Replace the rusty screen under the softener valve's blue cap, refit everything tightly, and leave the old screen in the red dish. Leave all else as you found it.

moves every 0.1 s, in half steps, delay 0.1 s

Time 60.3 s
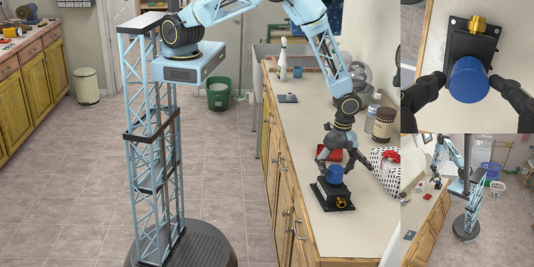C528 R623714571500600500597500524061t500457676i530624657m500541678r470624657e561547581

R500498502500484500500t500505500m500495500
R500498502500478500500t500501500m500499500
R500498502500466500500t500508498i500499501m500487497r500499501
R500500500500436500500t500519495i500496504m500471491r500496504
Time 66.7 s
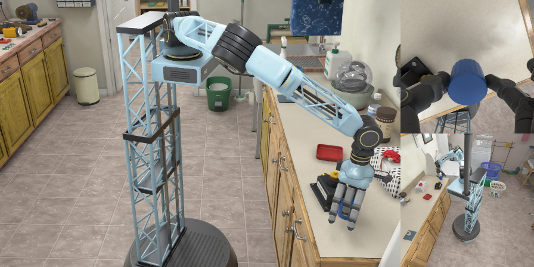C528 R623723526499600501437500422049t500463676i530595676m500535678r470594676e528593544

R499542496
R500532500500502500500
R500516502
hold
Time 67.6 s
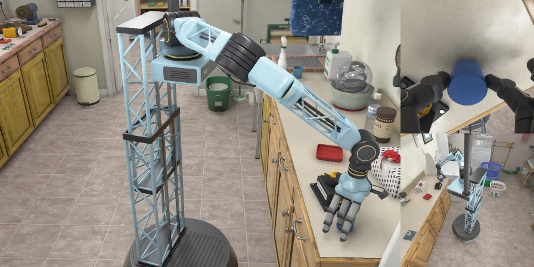C528 R623731525499600500432500427049t500463676i530595676m500535678r470594676e529597544

R500510500
R500510500
R500508500
R500508500
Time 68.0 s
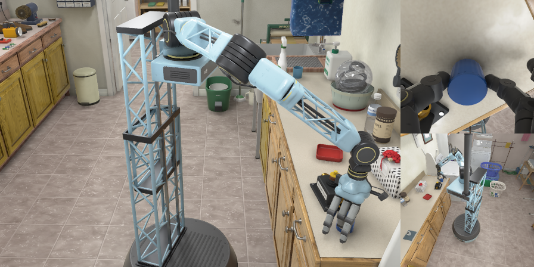C528 R623733525499600500432500427049t500463676i530595676m500535678r470594676e530599544

R500500500
hold
hold
hold
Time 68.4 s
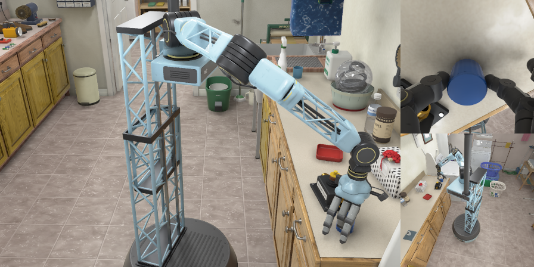C528 R623733525499600500432500427049t500463676i530595676m500535678r470594676e530599544

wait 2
Rm500483496
Rt500506499m500492498
R500500500500496500500t500499500m500499500
R500500500500494500500m500501500
R500498500500494500500t500499500
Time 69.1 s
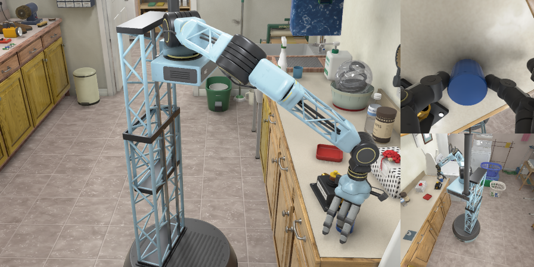C528 R623733525499600500433500426052t500461676i530595676m500536678r470594676e530599544

R500498500500494500500t500499500
R500496500t500499500m500501500
R500490500t500496500m500504500
R500482500t500495500
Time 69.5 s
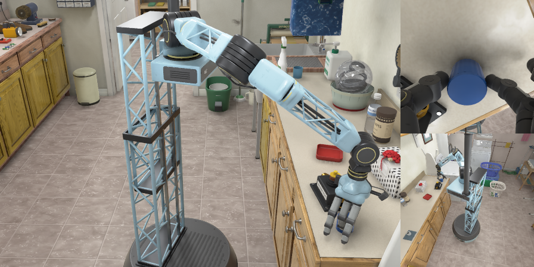C528 R623733525499600500436500424054t500460676i530595676m500538678r470594676e530599544

R500470500t500497500i500502499r500502499
R498460502500498498500i500515492r500515492
R499446506495498495500i500520489r500517491
R498432511492498491500i500520488r500516490
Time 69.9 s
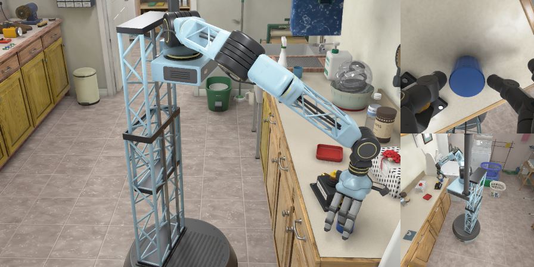C528 R623727525500600500436500423061t500457676i530603672m500541678r470602672e527592543

R498416519489498488500i500516489r500515489
R497408527487498484500i500510492r500513490
R496416552482496479500i500506494r500509494
R496436570478494474500i500504496r500505496
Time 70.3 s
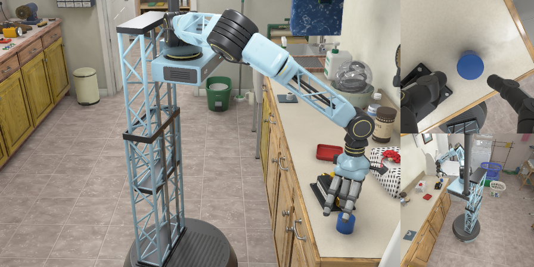C528 R623710529510599491437499422061t500457676i530621661m500541678r470621660e521572545

R495464578480494473500i500505496r500502498
R496486570483496477500i500503497e505440524
R494500564486498480500i500504496e507470515
R494502562486498482500r500501499e498492502
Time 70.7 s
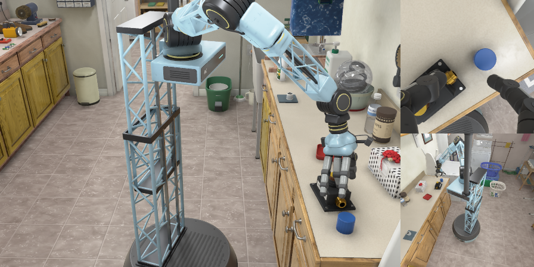C528 R622703544527594478440498420061t500457676i530623658m500541678r470624657e521558550

R494502564484496483500e485520487
R497502566484496481500e472548471
R497504566484496479500e473566469
R499502566481496477500e480568471
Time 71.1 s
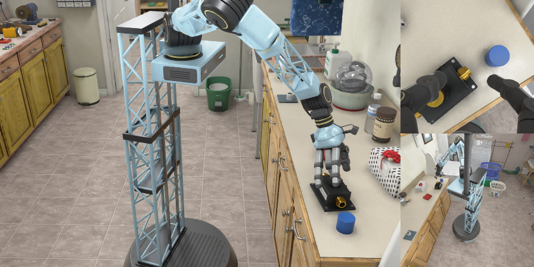C528 R622703556539587469441497419061t500457676i530625656m500541678r470624657e517565546

R499502566481496475500e489574476
R500504559484496479500e498572480
R499508547486498482500
R500518531489498488500
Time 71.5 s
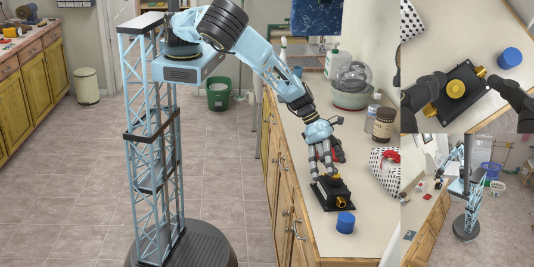C528 R622704569552576461443496418061t500457676i530625656m500541678r470625657e516577542

R500524520495500493500
R498520509497500496500
R499508504
hold
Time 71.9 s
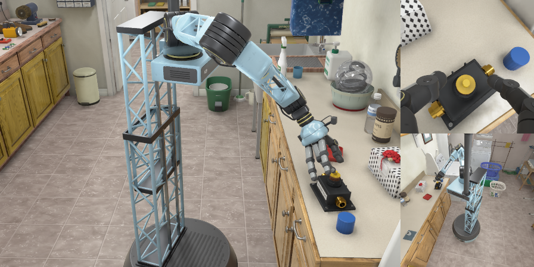C528 R621707572555572458443496418061t500457676i530625656m500541678r470625657e518584541

hold
hold
R500504498t500503500m500497500
R500508498t500505500m500495500
R502512500
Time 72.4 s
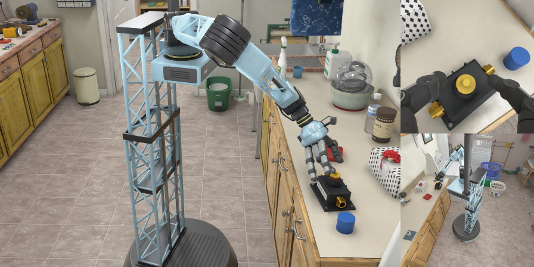C528 R621708572556572458443496418059t500458676i530625656m500540678r470625657e518584541

R502512500t500505500m500495500
R500510500t500505500m500495500
R500510498t500505500m500495500
R500510500t500505500m500495500
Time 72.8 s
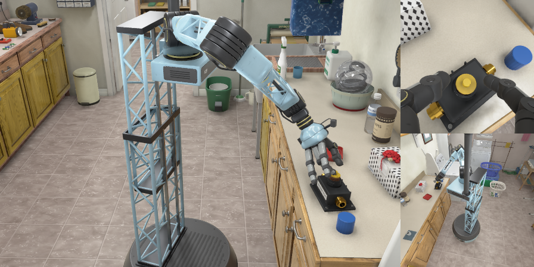C528 R622710572556572458444496418047t500463676i530625656m500534678r470625657e518586541

R502512500t500505500m500495500
R502510500t500505500m500495500
R500508498t500505500m500495500
R500506500t500505500m500495500
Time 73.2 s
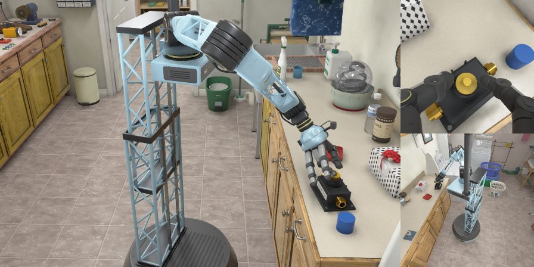C528 R622712572556572458444495418036t500469676i530625656m500528678r470625657e519588541

Rt500505500m500495500
Rt500505500m500495500
Rt500505500m500495500
Rt500505500m500495500
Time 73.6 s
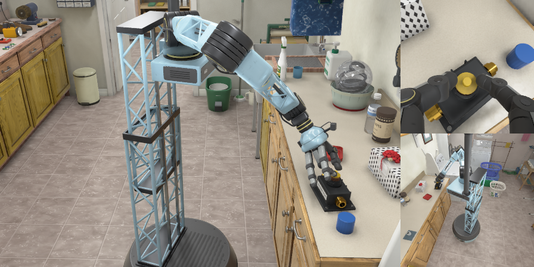C528 R622713572556572458444495418024t500475676i530625656m500522678r470625657e519588541

Rt500505500m500495500
Rt500505500m500495500
Rt500505500m500495500
Rt500505500m500495500
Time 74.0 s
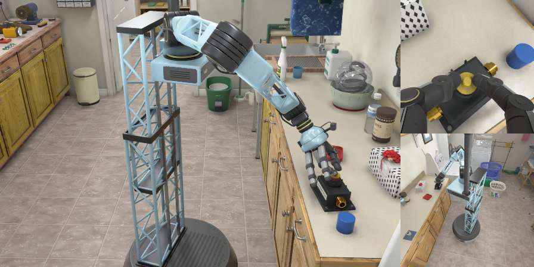C528 R622713572556572458443495418013t500480676i530625656m500516678r470625657e519588541

Rt500501500m500499500
Rt500503498i500498502m500494497r500498502
Rt500507497i500494506m500488495r500496504
Rt500510496i500493506m500484493r500493506
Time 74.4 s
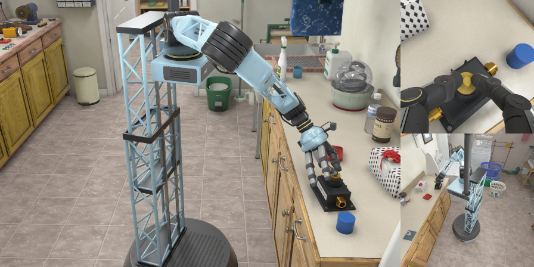C528 R622713572556572458443495418010t500482676i530624657m500514678r470624657e519588541

R500498500i500492506r500492506
R500494500t500510496i500492506m500485493r500492506
R500488500t500510496i500492506r500492506
R500478500i500492505r500492505
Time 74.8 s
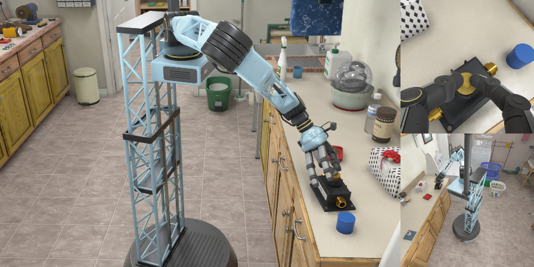C528 R622712572556572458443496418008t500482675i530614665m500513677r470615665e519587541

R500470500i500492505m500485494r500492505
R500476500i500492505r500492505
Ri500492505r500492505
Ri500492505r500492505
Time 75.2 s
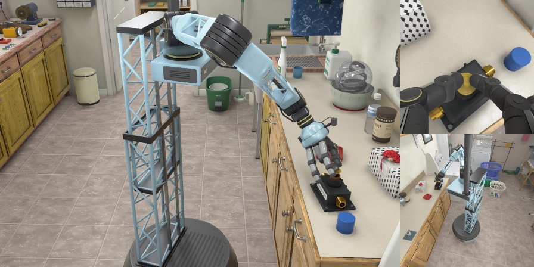C528 R622707572556572458443496418008t500483675i530605671m500513677r470605671e518583541

Rt500510496i500494503r500492504
hold
R500496490e491496498
R500490469500502500500i500498501r500498501e481488496
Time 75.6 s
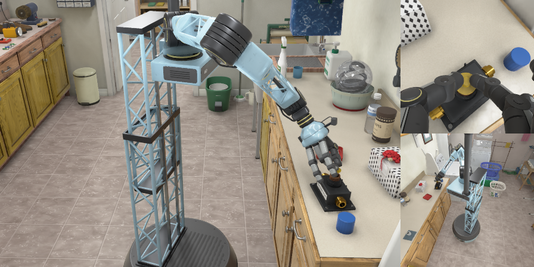C528 R622708572556572458444496418008t500483675i530597675m500513678r470597675e518583541

R499486443500506500500e473482495
R498490421500510500500e468482494
R499498404500512500500e468486494
R499500392500512500500e466488494
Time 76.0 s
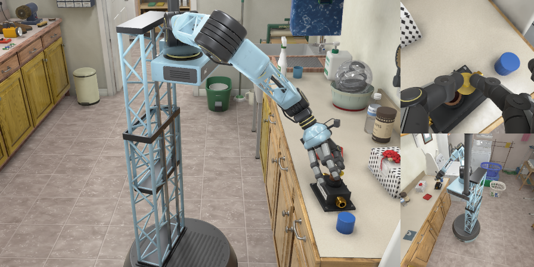C528 R622706559553572455440495420008t500483675i530596676m500513678r470595676e512580540

R499502390500512500500e468492494
R497506391500514500500e479496496
R497518405500512500500t500511496i500499500m500484493e487510494
R499536423500510500500e495530493
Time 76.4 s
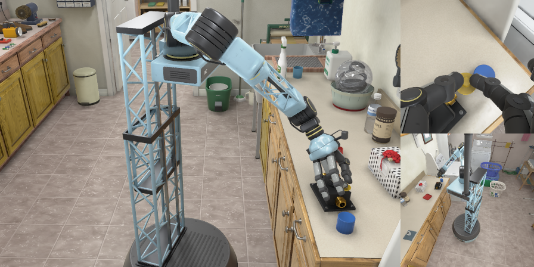C528 R621706537549572451433496426008t500483675i530596676m500513678r470595676e508580539

R498552447500508500500e500546492
R498558470e509554494
R499554486498504500500e507550495
R501544494e507542496
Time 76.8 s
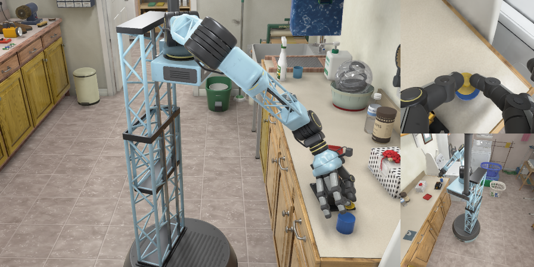C528 R621717527547572449430496429007t500483675i530595676m500514678r470595676e508589538

R501528496e504530497
R500514500e500514498
hold
hold
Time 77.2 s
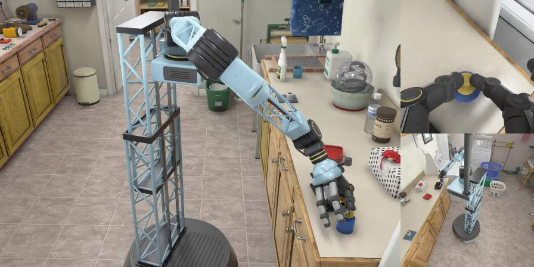C528 R621722527546572448429495430007t500483675i530595676m500514678r470595676e509593538

hold
R500504500
R498508502
R498510502
R500510502
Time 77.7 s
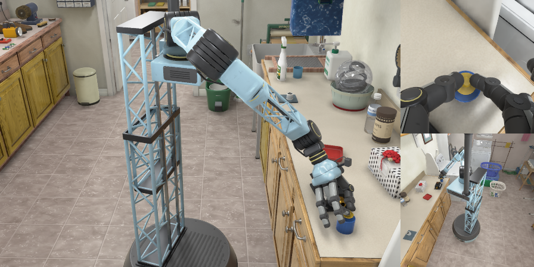C528 R621723527546572448429495430007t500483675i530595676m500514678r470595676e509594537

R500500500
hold
hold
hold
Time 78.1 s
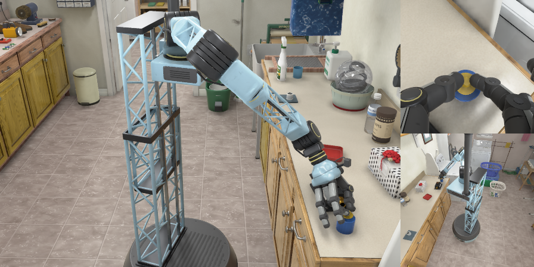C528 R621723527546572448429495430007t500483675i530595676m500514677r470595676e509594538

hold
hold
Rt500510496
Rt500505498m500492497
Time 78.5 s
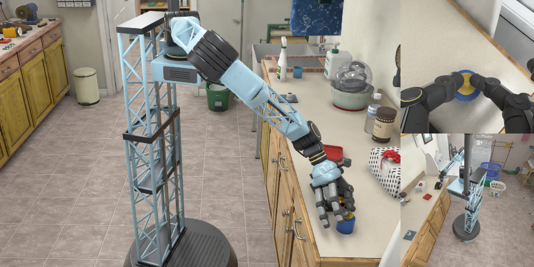C528 R621723527546572448429495430007t500483675i530595676m500514678r470595676e509594538

R500500500500496500500t500499500m500500501
R500500500500494500500m500501500
R498498498500494500500t500499500
R500498500502494500500m500501499
R500496500t500499500
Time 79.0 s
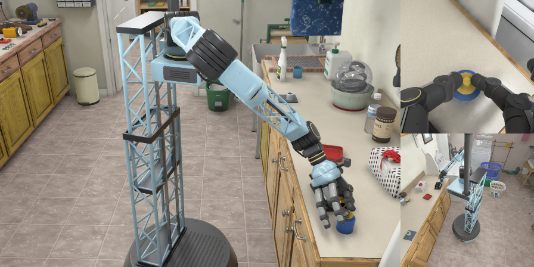C528 R621723527548572450431495427011t500481676i530595676m500515678r470595676e508593537

R500488498500498500500t500494500i500504498m500506500r500504498
R500478500t500490500i500516491m500510500r500516491
R500458502500498500500t500488500i500520489m500512500r500517491
R500444508500496500500t500488500i500520488m500512500r500516490
